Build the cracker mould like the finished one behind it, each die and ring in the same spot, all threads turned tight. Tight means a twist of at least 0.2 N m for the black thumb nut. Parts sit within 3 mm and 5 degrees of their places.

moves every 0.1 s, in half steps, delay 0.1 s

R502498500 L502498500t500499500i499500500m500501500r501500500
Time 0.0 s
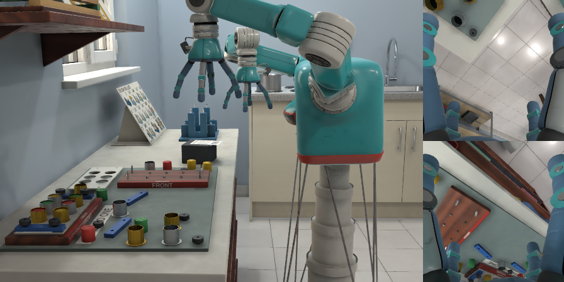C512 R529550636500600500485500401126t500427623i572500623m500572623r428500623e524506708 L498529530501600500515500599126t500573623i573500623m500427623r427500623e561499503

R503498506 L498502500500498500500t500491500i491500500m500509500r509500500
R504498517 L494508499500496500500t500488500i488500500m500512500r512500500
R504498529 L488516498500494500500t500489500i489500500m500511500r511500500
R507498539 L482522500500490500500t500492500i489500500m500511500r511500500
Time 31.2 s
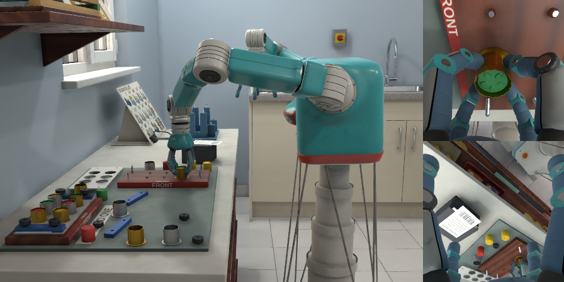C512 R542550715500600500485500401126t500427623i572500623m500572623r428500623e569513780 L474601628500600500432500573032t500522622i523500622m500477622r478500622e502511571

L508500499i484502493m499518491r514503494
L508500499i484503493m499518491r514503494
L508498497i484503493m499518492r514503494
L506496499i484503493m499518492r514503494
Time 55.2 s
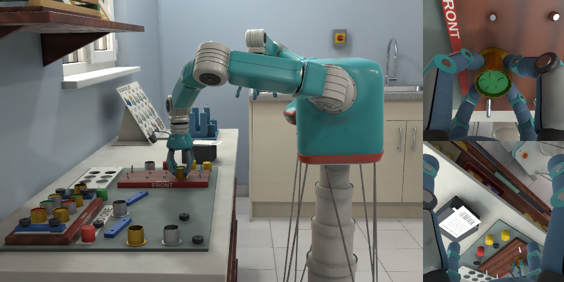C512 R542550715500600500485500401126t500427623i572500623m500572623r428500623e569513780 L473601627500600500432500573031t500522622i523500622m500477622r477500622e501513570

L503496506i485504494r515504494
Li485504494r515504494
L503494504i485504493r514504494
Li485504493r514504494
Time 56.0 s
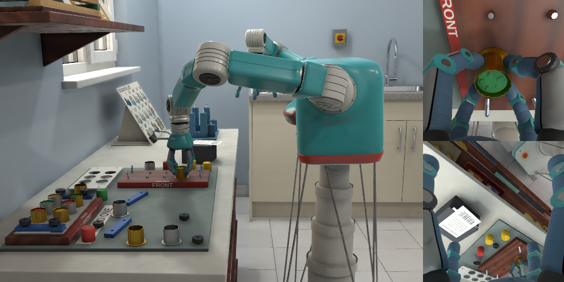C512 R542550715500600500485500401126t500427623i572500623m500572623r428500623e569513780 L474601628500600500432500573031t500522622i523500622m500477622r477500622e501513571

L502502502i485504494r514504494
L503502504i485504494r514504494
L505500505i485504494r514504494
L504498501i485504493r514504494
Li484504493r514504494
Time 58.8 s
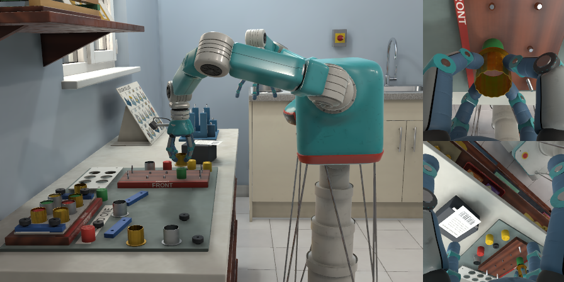C512 R541550715500600500485500401126t500427623i572500623m500572623r428500623e569513780 L474590627500600500432500573031t500522622i523500622m500477622r477500622e503507568

Li485504494r514504494
L502500500i485504493r514504494
L502510500i485504493r514504494
L500522498i485504494r514504494
L500530498i485504494r514504494
L502530500i485504494r514504494
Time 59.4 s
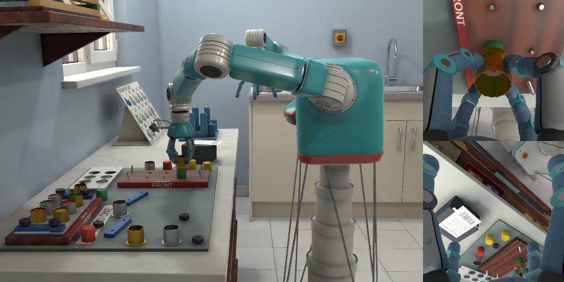C512 R541550715500600500485500401126t500427623i572500623m500572623r428500623e569513780 L474594627500600500432500573031t500522622i523500622m500477622r477500622e502509569

L502528500i485504494r514504494
L502522500i485504494r514504494
L502518500i485504494r514504494
L502512500i485504493r514504494
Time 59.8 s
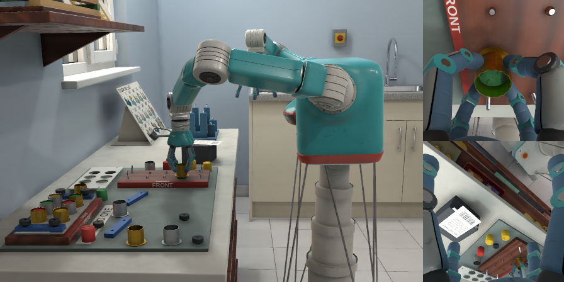C512 R541550715500600500485500401126t500427623i572500623m500572623r428500623e569513780 L474600627500600500432500573031t500522622i523500622m500477622r478500622e502513570

L502504500i485504493r514504494
Li485504493r514504494
Li485504494r514504494
Li485504494r514504494
L502500498t500490496i489503496m500514494r511503496
Lt500497499i496501499m500505498r504501499
Lt500501500i501500500m500499500r499500500
Lt500502500i502500500m500498500r498500500
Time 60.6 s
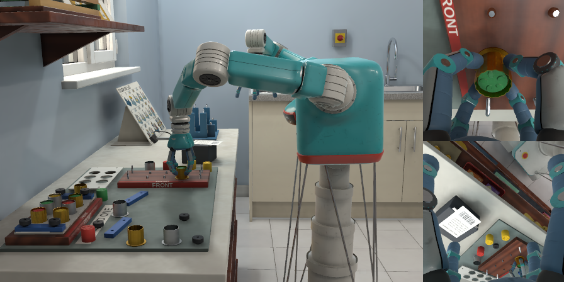C512 R542550715500600500485500401126t500427623i572500623m500572623r428500623e569513780 L474601627500600500432500573034t500524622i524500622m500476622r476500622e501513570

Lt500503500i503500500m500497500r497500500
hold
hold
Lt500501500i502500500m500497500r498500500
L500492500t500502500i502500500r497500500
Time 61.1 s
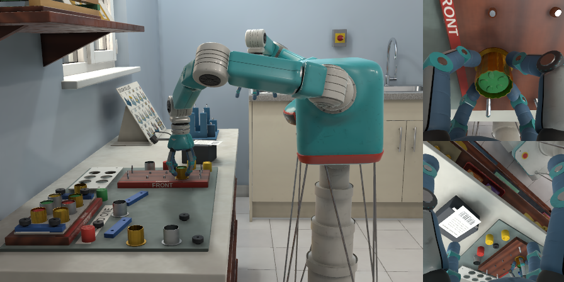C512 R541550715500600500485500401126t500427623i572500623m500572623r428500623e569513780 L474601627500600500432500573040t500526622i527500622m500473622r474500622e501513570

L500470500t500502501i502500501r497500501
L492448497500498500500t500502501i502500501m500498501
L458444482500486500500t500502501
L422454466500470500500i501500500
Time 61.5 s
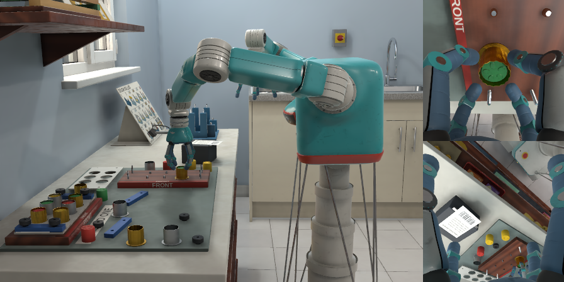C512 R542550715500600500485500401126t500427623i572500623m500572623r428500623e569513780 L470593626500600500429500571045t500529623i529500623m500471623r471500623e502510568

L407472458500448500500
L412490461500434500500
L435504472500442500500
L458508481500460500500
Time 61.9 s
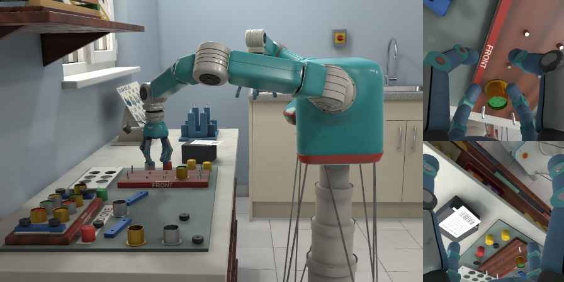C512 R541550715500600500485500401126t500427623i572500623m500572623r428500623e569513780 L452590618500600500407500536046t500529623i530500623m500470623r471500623e501514570

L481506490500478500500
hold
hold
L502496500
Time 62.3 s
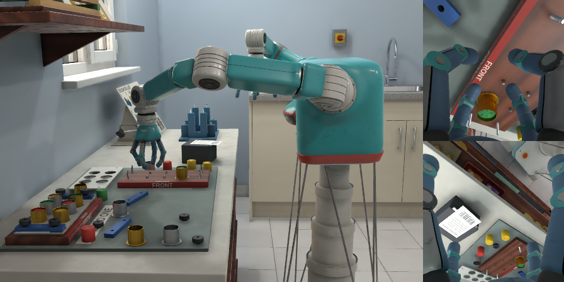C512 R541550715500600500485500401126t500427623i572500623m500572623r428500623e569513780 L449591617500600500404500527046t500529623i530500623m500470623r471500623e501516571

B500500499
B499500492
B497500477
L504496502 B495500460
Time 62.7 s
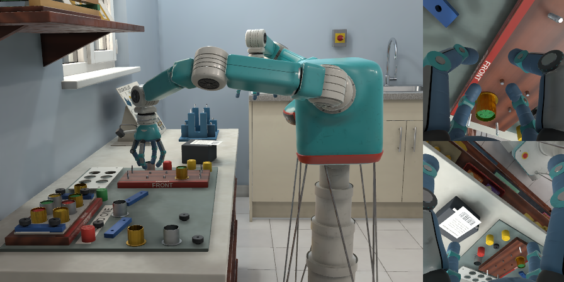C512 R544550716501600500483500401126t500427623i572500623m500572623r428500623e573513781 L449592620500600500404500530046t500529623i530500623m500470623r471500623e500516573

B493499447
L502498502 B492497438
R500498502 L500500502 B492496430
R502498502 L500498502 B492494427
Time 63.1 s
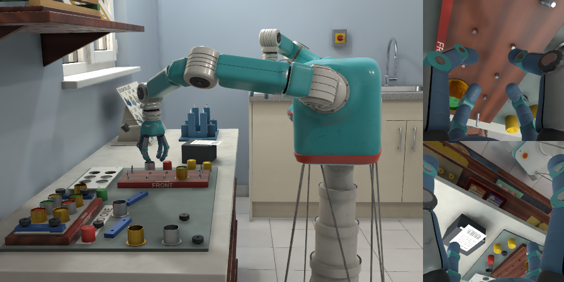C512 R562550723500600500465500406126t500427623i572500623m500572623r428500623e600513781 L451591647500600500412500547046t500529623i530500623m500470623r471500623e493516589

B492492430
B493489435
B495487443
B497485457
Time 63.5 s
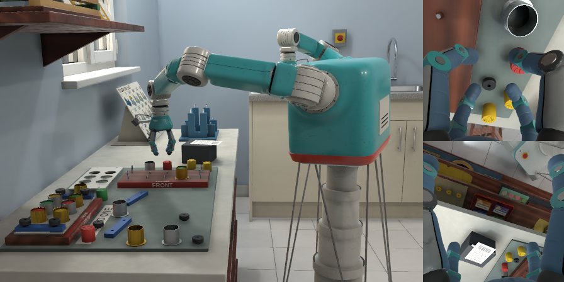C512 R577550725500600500452500412126t500427623i572500623m500572623r428500623e625513777 L456591665500600500419500559046t500529623i530500623m500470623r471500623e488516604

B499484474
R498498498
L501496496
L502496496
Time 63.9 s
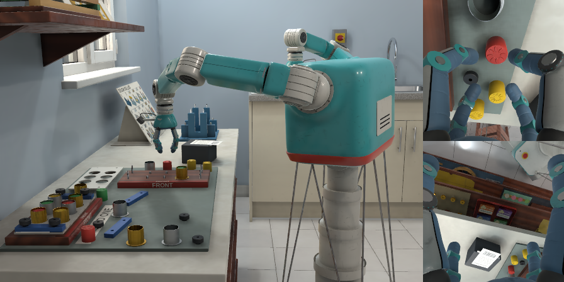C512 R580550726500600499448500414126t500427623i572500623m500572623r428500623e632513775 L457591671500600500422500562046t500529623i530500623m500470623r471500623e487516609

hold
hold
hold
hold
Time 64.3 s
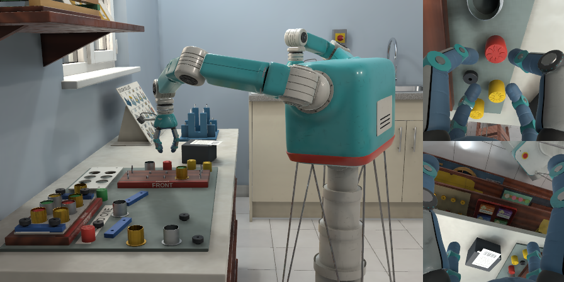C512 R581550726500600499448500414126t500427623i572500623m500572623r428500623e632513775 L457591671500600500422500562046t500529623i530500623m500470623r471500623e487516608

hold
L502520502 B500500500
L501546504
L504554502
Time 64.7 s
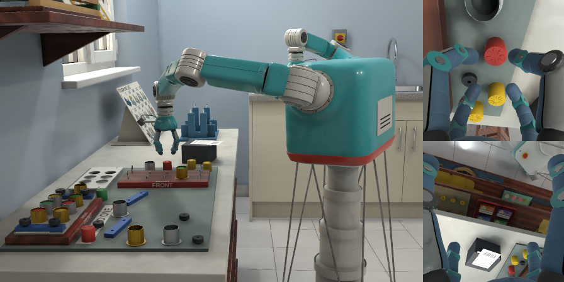C512 R582550725500600500448500415126t500427623i572500623m500572623r428500623e633513774 L458598671500600500422500563046t500529623i530500623m500470623r471500623e488519610

L498550500
R498498500 L498542498500498500500
L502526498
L502510498
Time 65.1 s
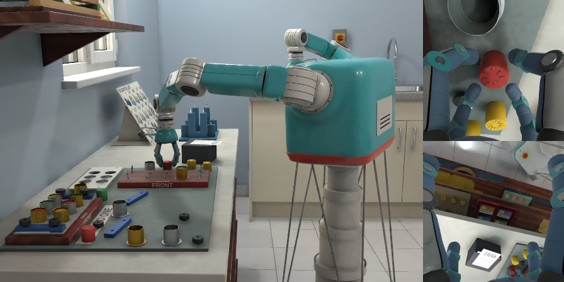C512 R581550725500600499448500415126t500427623i572500623m500572623r428500623e632513775 L458606671500600500421500562046t500529623i530500623m500470623r471500623e487525611

hold
hold
L502496498
hold
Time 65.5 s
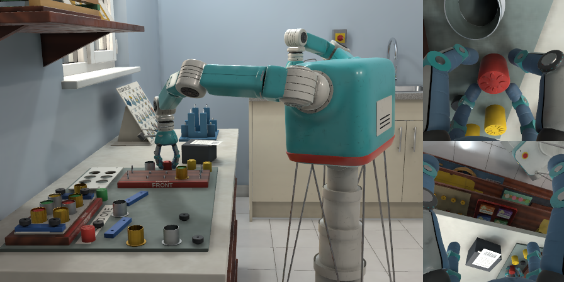C512 R581550726500600499448500415126t500427623i572500623m500572623r428500623e632513775 L457606671500600500421500562046t500529623i530500623m500470623r471500623e487525611

Lt500496500i496500500m500505500r505500500
Lt500495500i495500500m500506500
L502496500t500495500i495500500r505500500
L502496502t500495500i495500500m500506500r506500500
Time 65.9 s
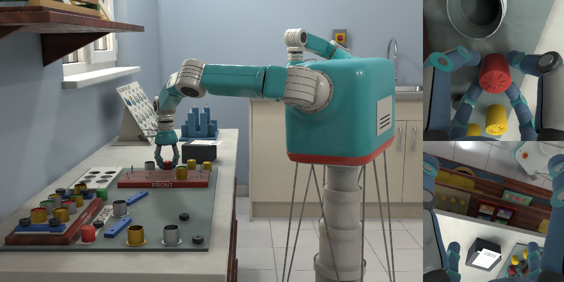C512 R580550726500600499448500414126t500427623i572500623m500572623r428500623e632513775 L457606671500600500421500562037t500525623i526500623m500475623r475500623e487525611

Lt500495500i495500500m500505500r505500500
Lt500499500i499500500m500502500r502500500
Lt500495498i493500497m500508497r507500497
Lt500490496i486500494m500514494r514500494
